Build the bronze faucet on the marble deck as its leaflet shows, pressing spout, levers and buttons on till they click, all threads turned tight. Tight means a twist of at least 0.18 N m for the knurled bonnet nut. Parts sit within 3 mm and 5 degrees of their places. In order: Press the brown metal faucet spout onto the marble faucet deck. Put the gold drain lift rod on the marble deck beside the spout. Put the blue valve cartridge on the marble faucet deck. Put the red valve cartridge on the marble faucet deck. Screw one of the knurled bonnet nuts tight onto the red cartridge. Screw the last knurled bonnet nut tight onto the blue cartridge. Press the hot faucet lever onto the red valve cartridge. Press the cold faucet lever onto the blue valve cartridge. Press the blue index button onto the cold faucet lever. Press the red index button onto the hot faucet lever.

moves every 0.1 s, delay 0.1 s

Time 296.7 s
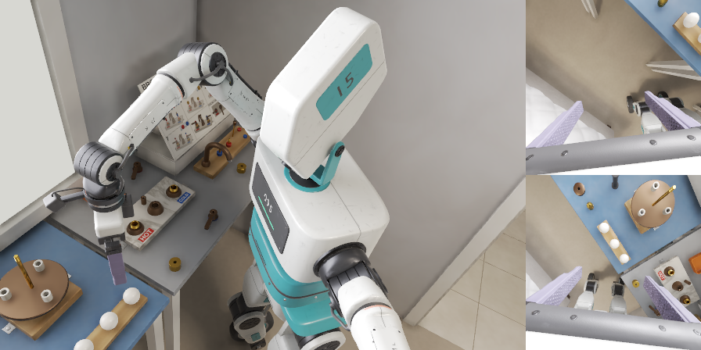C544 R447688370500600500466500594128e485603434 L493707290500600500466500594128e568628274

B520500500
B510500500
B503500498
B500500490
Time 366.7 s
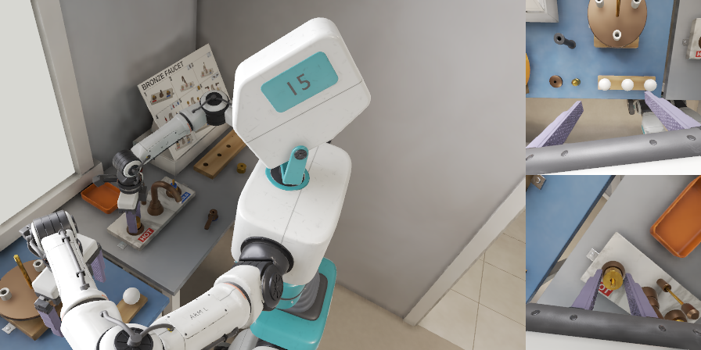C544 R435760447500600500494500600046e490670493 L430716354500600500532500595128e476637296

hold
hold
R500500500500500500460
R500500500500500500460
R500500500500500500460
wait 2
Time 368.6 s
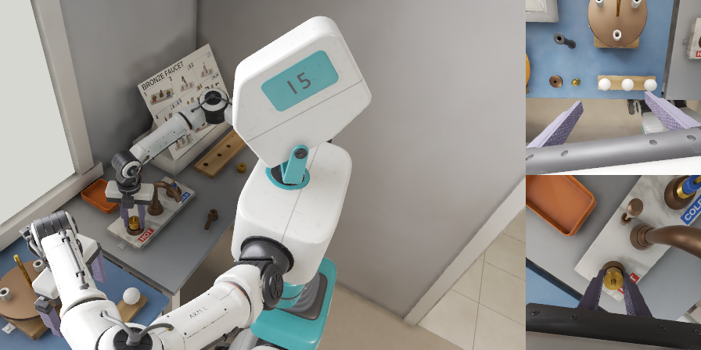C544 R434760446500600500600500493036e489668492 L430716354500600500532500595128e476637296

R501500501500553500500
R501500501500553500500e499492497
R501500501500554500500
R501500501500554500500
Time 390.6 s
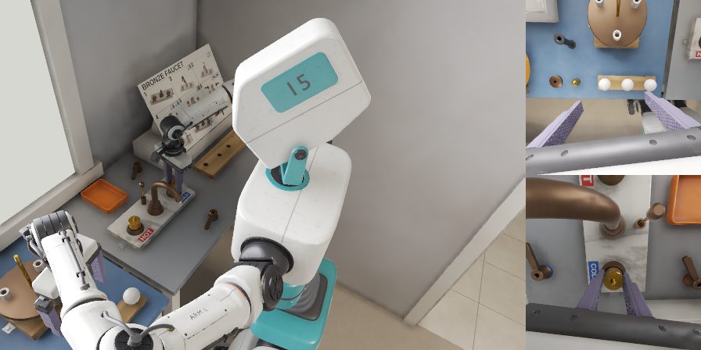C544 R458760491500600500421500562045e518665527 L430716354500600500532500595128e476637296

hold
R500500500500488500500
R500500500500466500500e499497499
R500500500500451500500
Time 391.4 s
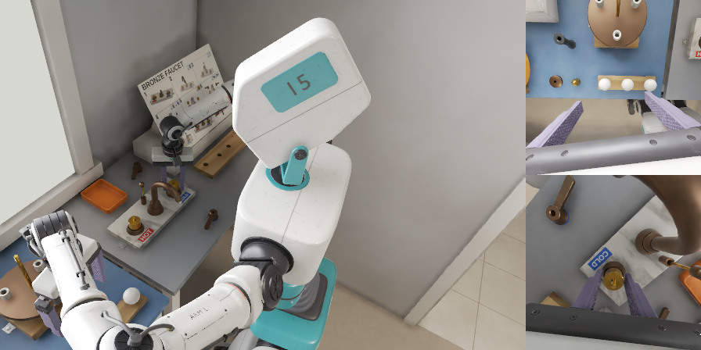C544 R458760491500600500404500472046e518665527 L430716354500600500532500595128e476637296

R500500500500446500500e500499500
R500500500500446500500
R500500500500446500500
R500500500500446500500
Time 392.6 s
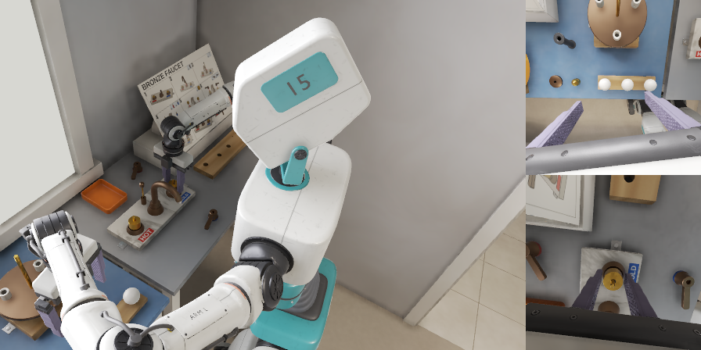C544 R458760491500600500591500459046e519667528 L430716354500600500532500595128e476637296

R500500500500446500500
R500500500500446500500
R500501500500446499500
R499500500500447500500
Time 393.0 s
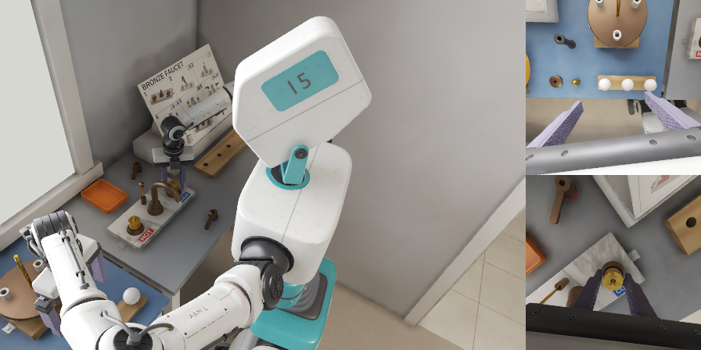C544 R458760491500600500588500547046e519667528 L430716354500600500532500595128e476637296

R500500500500447500500e499497499
R500500500500446500500
R500499500500446500500
R500500500500446500500
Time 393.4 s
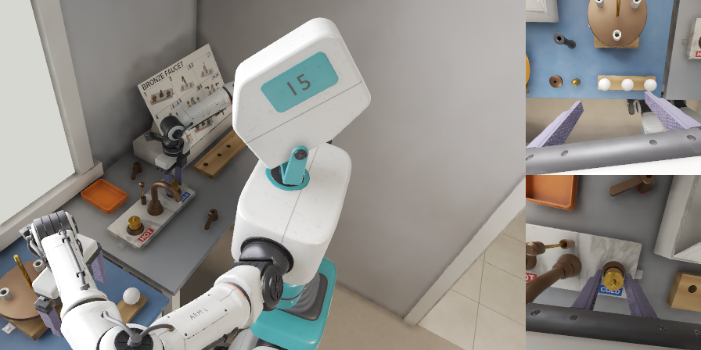C544 R458760490500600500536500593046e518667528 L430716354500600500532500595128e476637296

R500500500500446500500
R500500500500458500500
R500500500500480500500
hold
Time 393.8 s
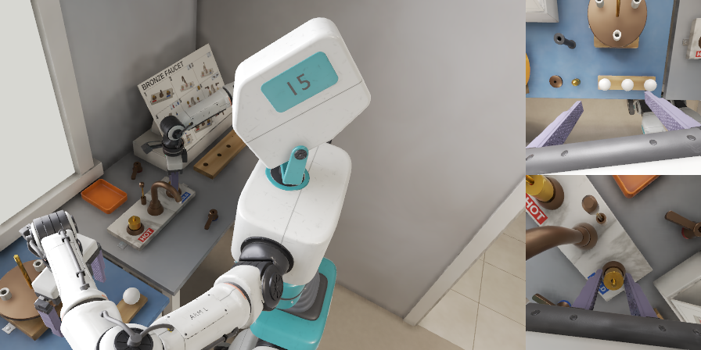C544 R458760490500600500469501595046e519668528 L430716354500600500532500595128e476637296

hold
R500500500500500500460
R500500500500500500460
R500500500500500500460
hold
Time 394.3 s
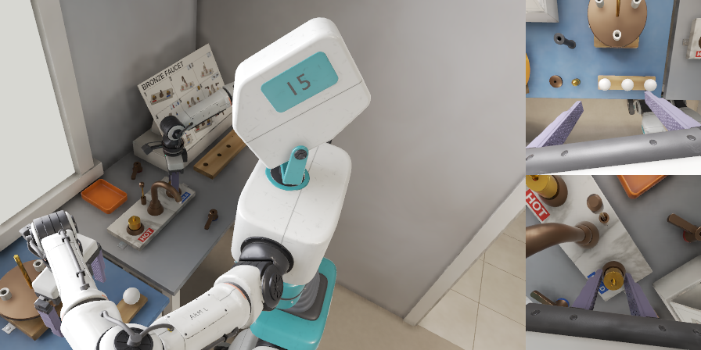C544 R458760491500600500469500595036e519668528 L430716354500600500532500595128e476637296

R500500500500500500490
R500500500500501500490
R500500500500504500490
R500500500500522500500e499496499
R500500500500543500500
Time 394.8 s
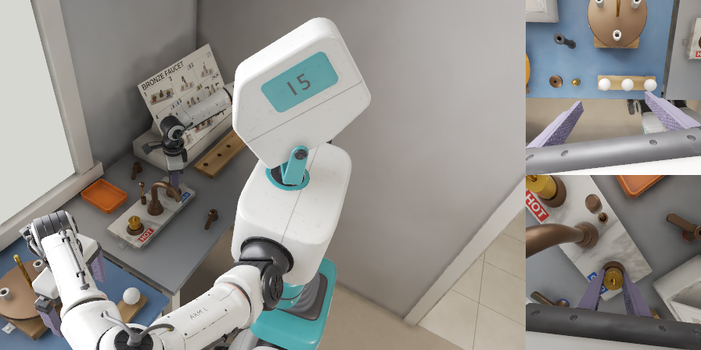C544 R458760491500600500471500596036e519668528 L430716354500600500532500595128e476637296

R500500500500552500500
R500500500500554500500
R500500500500554500500
R500500500500554500500e500498500
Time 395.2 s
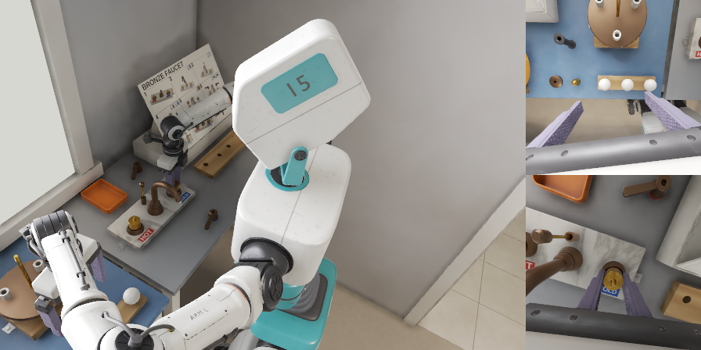C544 R458760490500600500541500591036e519667528 L430716354500600500532500595128e476637296

R500500500500554500500
R500500500500554500500
R500500500500554500500
R500500500500554500500e499496499
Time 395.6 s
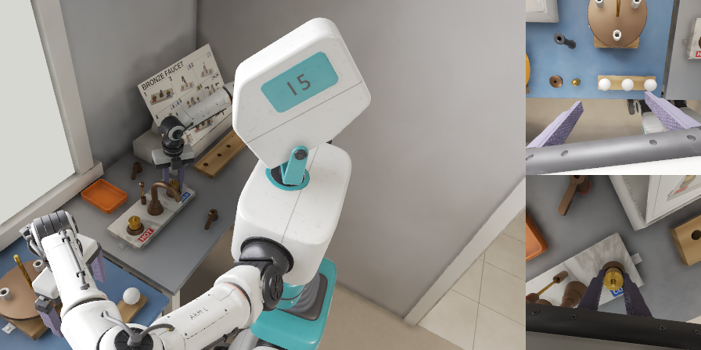C544 R458760490500600500597500523036e519667528 L430716354500600500532500595128e476637296

R500500500500554500500
R500500500500554500500
R500500500500553500500
R500500500500553500500
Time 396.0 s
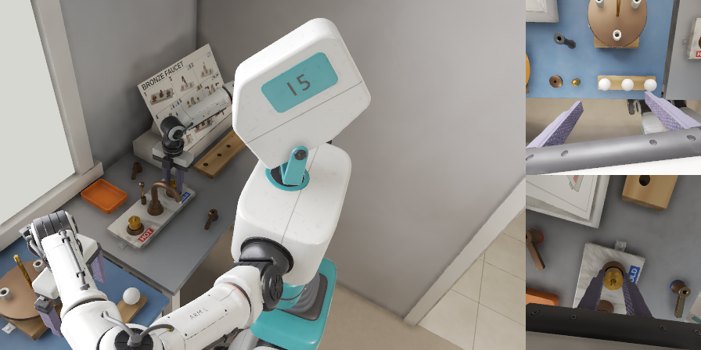C544 R458760490500600500584500445036e518667527 L430716354500600500532500595128e476637296

R500500500500554500500e500498500
R501500500500554500500
R501500500500554500500
R501500500500554500500e499497499
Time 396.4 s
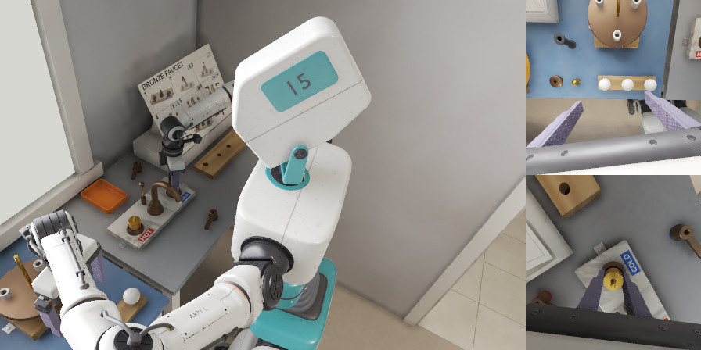C544 R458760491500600500518500402036e518666527 L430716354500600500532500595128e476637296

R501500500500554500500
R501500500500554500500
R501500500500554500500
R501500500500554500500
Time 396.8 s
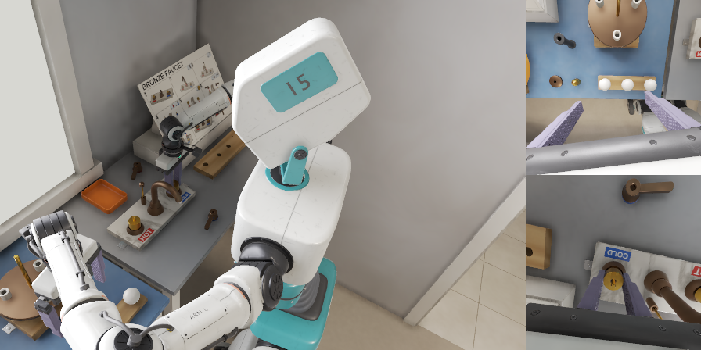C544 R458760491500600500441500419036e518666527 L430716354500600500532500595128e476637296

R500500500500554500500e499497499
R500500500500554500500
R500500500500554500500
R500500500500554500500
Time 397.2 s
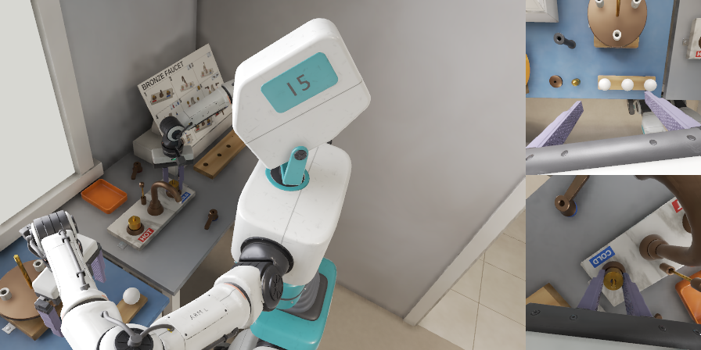C544 R458760491500600500403500477036e518665527 L430716354500600500532500595128e476637296

R500500500500554500500
R500500500500550500500e499496499
R500500500500531500500
R500500500500511500500
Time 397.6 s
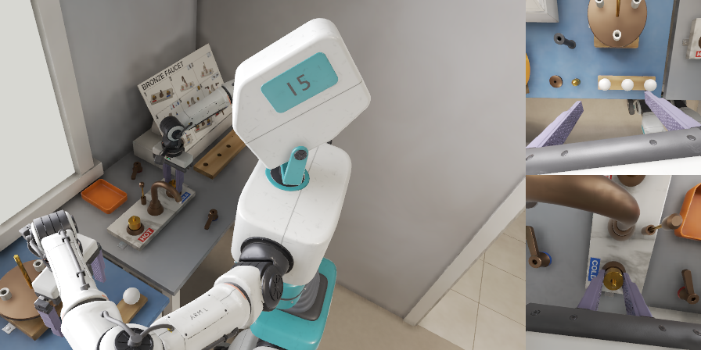C544 R458760491500600500415500553036e518665527 L430716354500600500532500595128e476637296

hold
hold
R500500500500500500510
hold
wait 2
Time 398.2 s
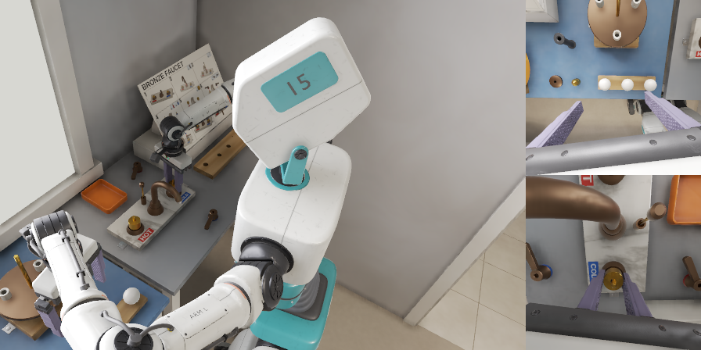C544 R458760491500600500421500561036e517664527 L430716354500600500532500595128e476637296

hold
hold
R500500500500496500500
R500500500500478500500
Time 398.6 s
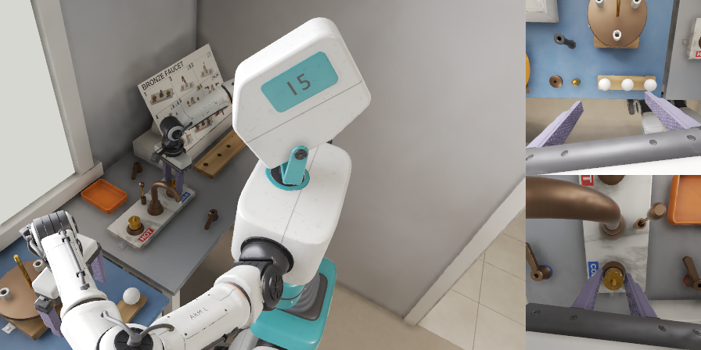C544 R458760491500600500420500560046e517664527 L430716354500600500532500595128e476637296

R500500500500458500500
R500500500500448500500
R500500500500446500500
R500500500500446500500e500499500
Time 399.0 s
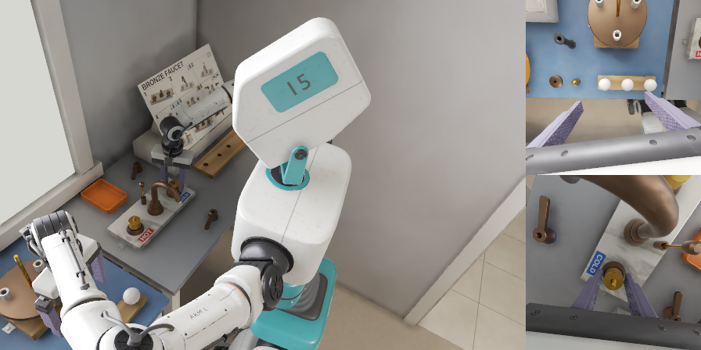C544 R458760491500600500400500503046e518665527 L430716354500600500532500595128e476637296

R500500500500446500500
R500500500500446500500
R500501500500446500500
R500500500499446500500
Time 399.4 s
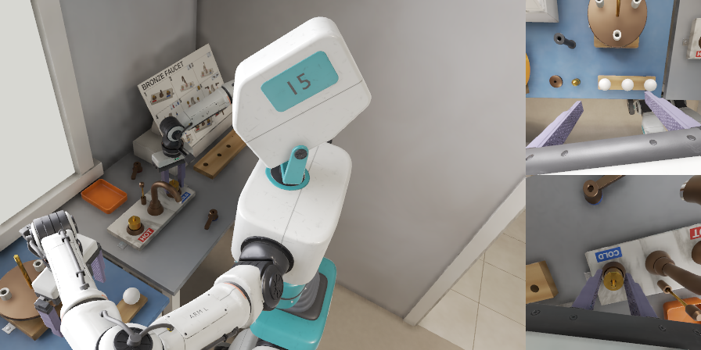C544 R458760491500600501437501422046e518666527 L430716354500600500532500595128e476637296

R500499500499446500500e502498501
R500500500500447500500
R500500500500447500500
R500500500500446500500
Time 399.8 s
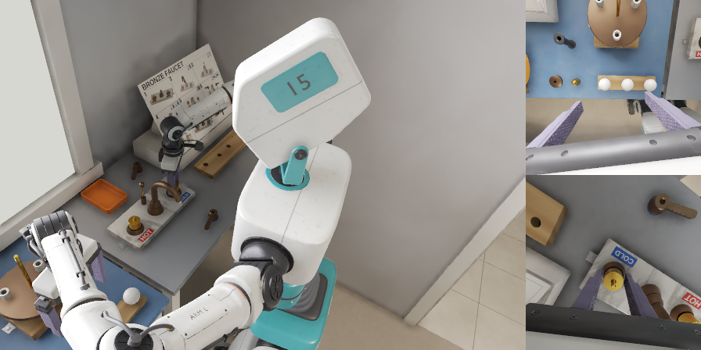C544 R458760490500600500502500400046e518666527 L430716354500600500532500595128e476637296

R500500500500446500500
R500500500500446500500e500500500
R500500500500446500500
R500500500500446500500
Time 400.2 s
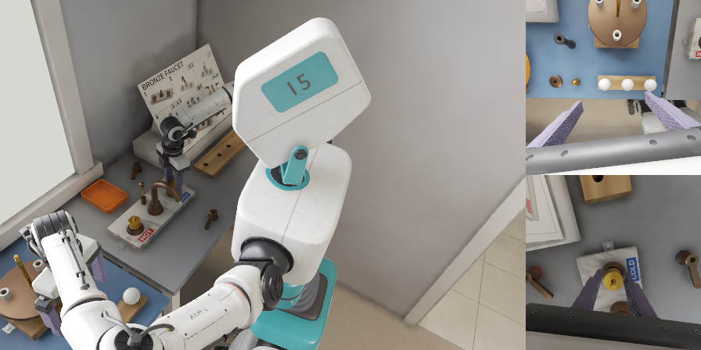C544 R458760491500600500581500441046e518667527 L430716354500600500532500595128e476637296

R500500500500446500500
R500500500500446500500e500500500
R500500500500446500500
R500500499500447499500
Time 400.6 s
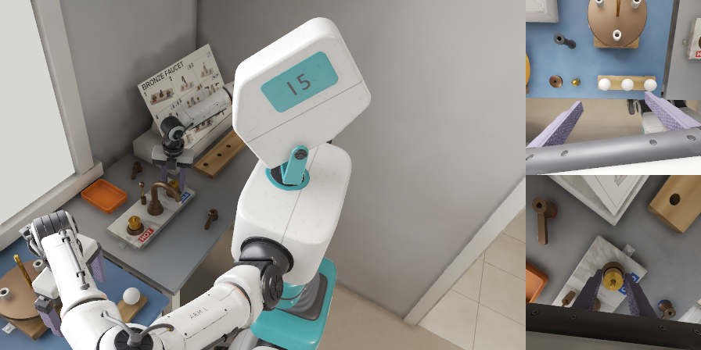C544 R458760491499600500598501519046e519667528 L430716354500600500532500595128e476637296

R501501500500447499500e500499500
R500500500500446500500
R499499500500446500500
R500500500500446500500
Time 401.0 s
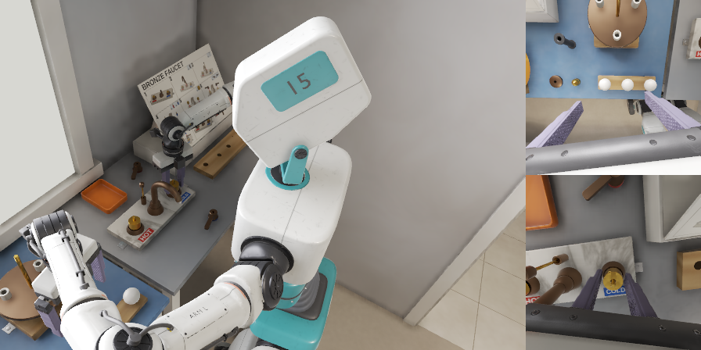C544 R458760491500600500562500578046e519667528 L430716354500600500532500595128e476637296

R500500500500446500500
R500500500500446500500e499498499
R500500500500450500500
R500500500500469500500
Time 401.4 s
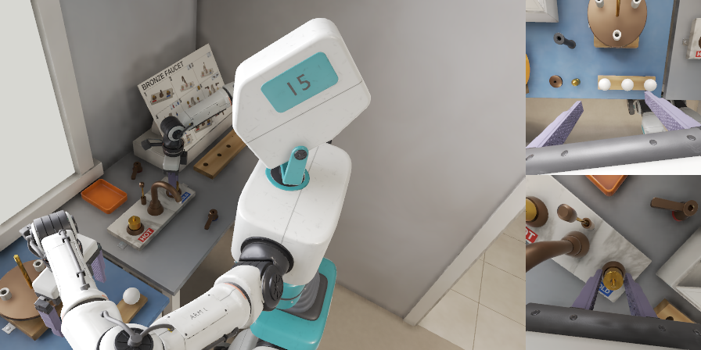C544 R458760491500600500487500599046e519667528 L430716354500600500532500595128e476637296

R500500500500489500500
hold
R500500500
R500500500500500500460
R500500500500500500460
R500500500500501500460
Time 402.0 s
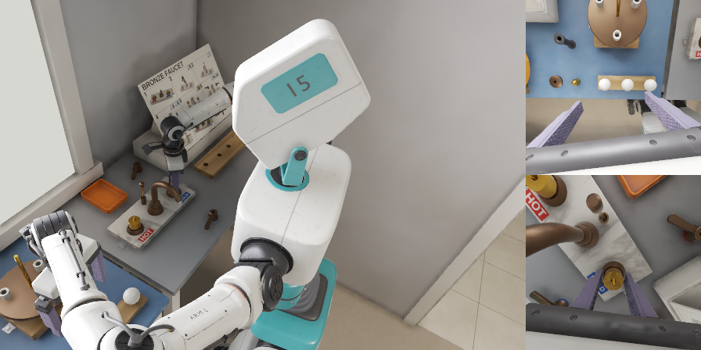C544 R458760491500600500468500595046e519668528 L430716354500600500532500595128e476637296

hold
R500500500500500500490
R500500500500500500490
R500500500500503500490
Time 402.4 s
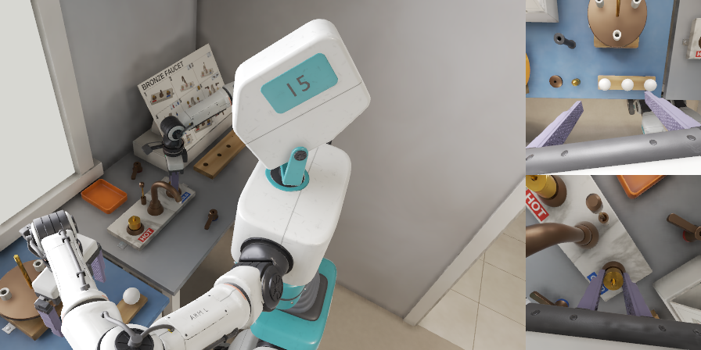C544 R458760491500600500469500595036e519668528 L430716354500600500532500595128e476637296

R500500500500520500500
R500500500500538500500
R500500500500546500500
R500500500500548500500e500497500
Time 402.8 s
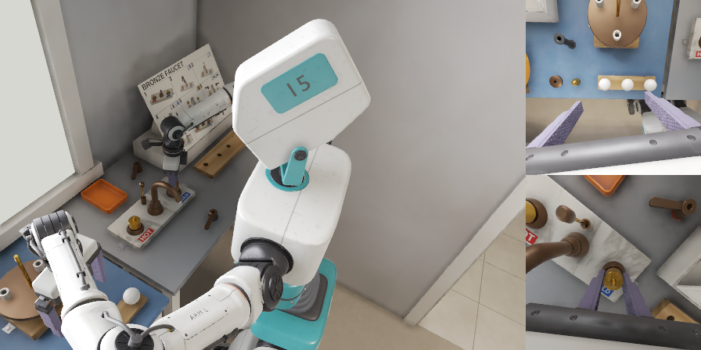C544 R458760490500600500516500599036e519668528 L430716354500600500532500595128e476637296

R500500500500548500500
R500500500500548500500
R500500500500548500500
R500500500500548500500
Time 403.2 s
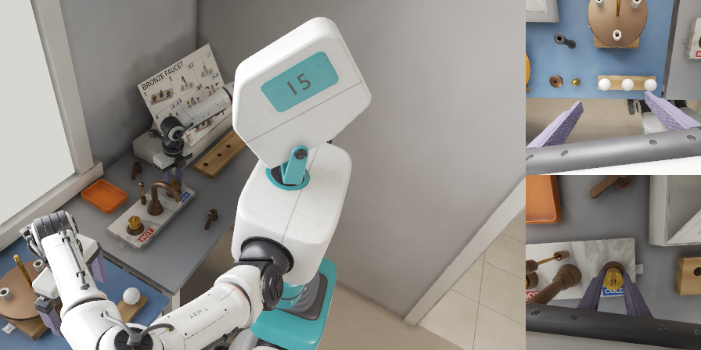C544 R458760490500600500571500570036e519667528 L430716354500600500532500595128e476637296

R500500500500548500500e499497499
R500500500500548500500
R500500500500548500500
R500500500500548500500
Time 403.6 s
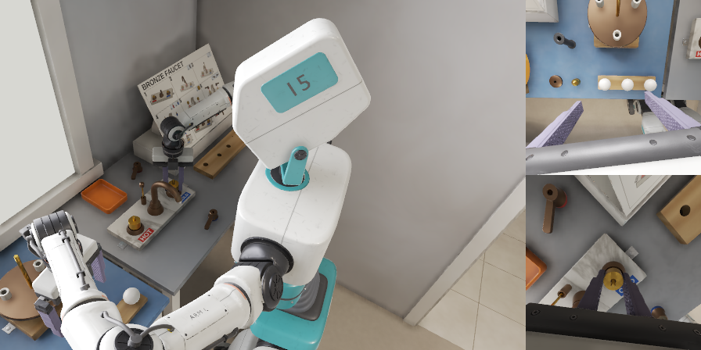C544 R458760490500600500600500505036e518667527 L430716354500600500532500595128e476637296

R500500500500548500500
R500500500500548500500e499497499
R500500500500548500500
R500500500500548500500
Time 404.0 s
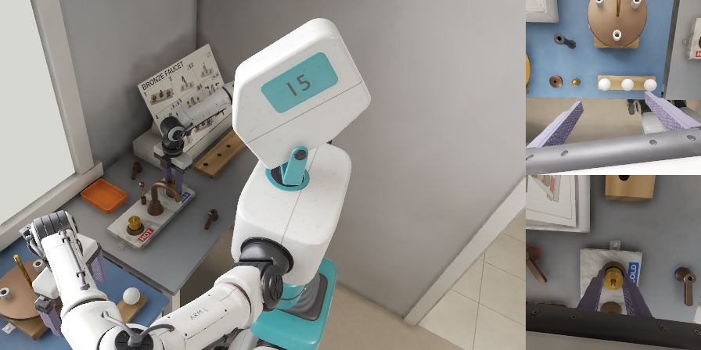C544 R458760490500600500578500438036e518667527 L430716354500600500532500595128e476637296

R500500500500548500500
R501500501500547500500
R501501500500543500500e500498500
R501501501500538500500
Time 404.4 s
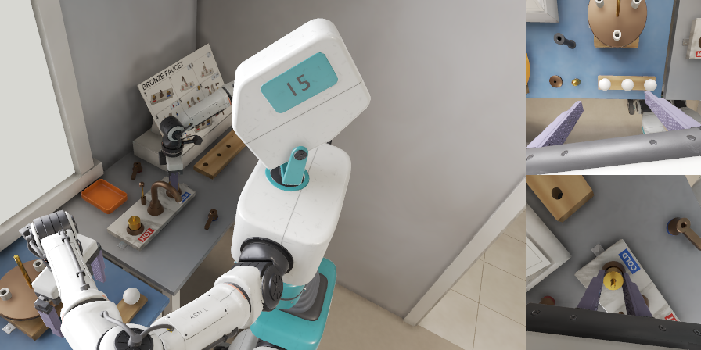C544 R458760491500600499514499401037e518667527 L430716354500600500532500595128e476637296

R500500500501524501500
R499500500500510500500
hold
hold
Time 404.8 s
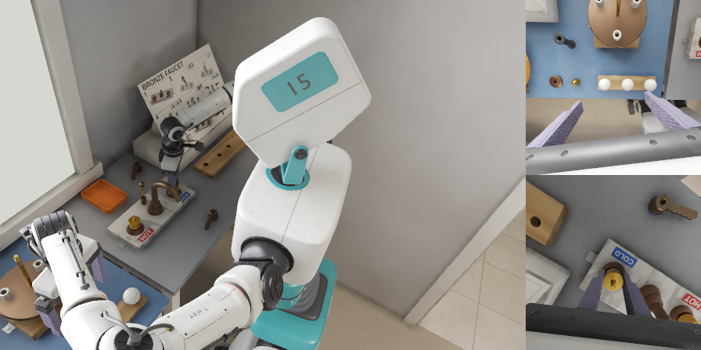C544 R458760491500600500493500400036e518666527 L430716354500600500532500595128e476637296

R499500500500522500500
R499500500500541500500
R501500500500531500500
hold
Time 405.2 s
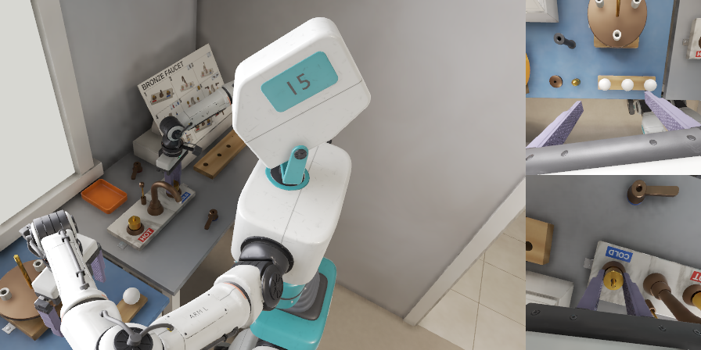C544 R458760491500600500459500409037e518667527 L430716354500600500532500595128e476637296

R500500500500503500500
hold
R500500500500501500522
hold
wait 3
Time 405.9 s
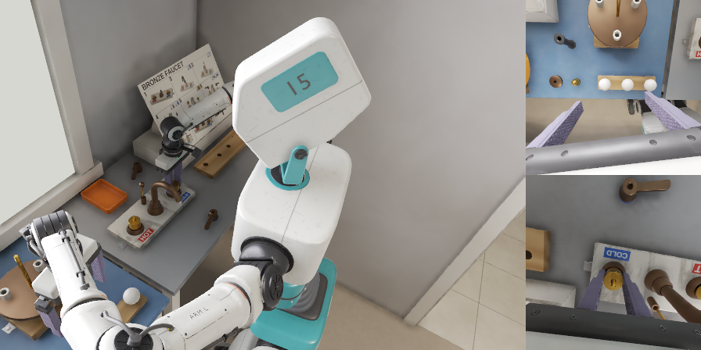C544 R458760491500600500456500410036e518667527 L430716354500600500532500595128e476637296

R500500500500501500500
R500499500
R500492500
R500483500e502488500
